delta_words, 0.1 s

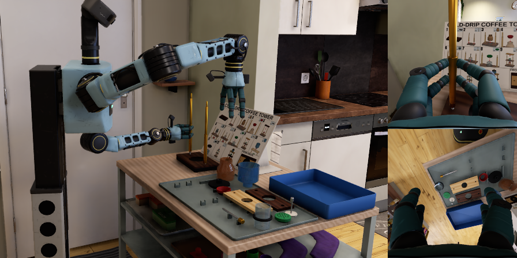R 136 296 1527, 0 100 0, -17 0 98, 112, tips 19 -66 131, 19 66 131, -19 66 131, -19 -66 131. L -8 535 2215, 76 0 65, 65 1 -76, 10, tips 19 13 130, 19 -12 131, -19 -12 130, -19 14 130. Base. Camera 1509, 1 23 97, 100 -3 0

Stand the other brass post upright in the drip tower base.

R right 0 L left 1 down 11 close 10t500486494i500526486m500523488r500478489 B500500500
